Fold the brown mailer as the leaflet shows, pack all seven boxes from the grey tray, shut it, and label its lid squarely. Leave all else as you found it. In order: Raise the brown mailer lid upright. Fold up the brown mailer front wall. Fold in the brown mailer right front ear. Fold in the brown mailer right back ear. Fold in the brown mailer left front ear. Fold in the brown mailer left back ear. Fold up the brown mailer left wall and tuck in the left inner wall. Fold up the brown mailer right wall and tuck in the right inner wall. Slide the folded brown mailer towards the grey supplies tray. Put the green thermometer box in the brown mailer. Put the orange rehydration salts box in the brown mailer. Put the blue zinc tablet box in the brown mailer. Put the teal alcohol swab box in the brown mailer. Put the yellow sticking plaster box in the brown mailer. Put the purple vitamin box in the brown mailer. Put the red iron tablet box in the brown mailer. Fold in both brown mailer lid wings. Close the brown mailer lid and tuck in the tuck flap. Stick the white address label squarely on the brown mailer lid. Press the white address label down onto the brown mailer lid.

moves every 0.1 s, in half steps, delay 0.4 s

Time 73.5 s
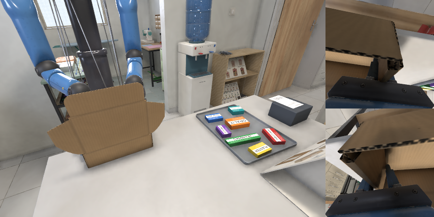C530 R424605355511586450592511538031e358545436 L478609379519588456593499537013e457545482

R496510497503502494490
R499508498505502493490
R499508498505502493492
R499508498505502493493
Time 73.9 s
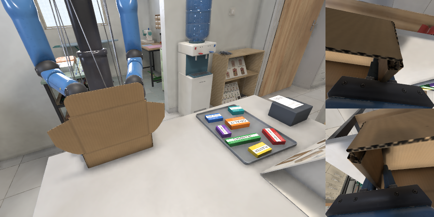C530 R423605354513586451592507538021e358545437 L478609379519588456593499537013e457545483

R499506498503502494493
R499506498501502497493
R499506498502500499493
hold
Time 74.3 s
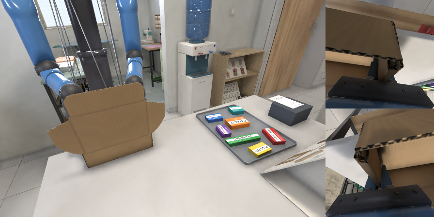C530 R423605354520586454593499538013e356545438 L478609379519588456593499538013e457545483

hold
R497510502500500504509
R493512504498500508500
R493518504499502507500
R495524503
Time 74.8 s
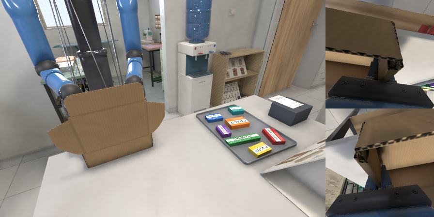C530 R423605354520586454593499538013e356545438 L478609379519588456593499538013e457545483

R498524501499500503500
R497526499
R497528499
R497530499
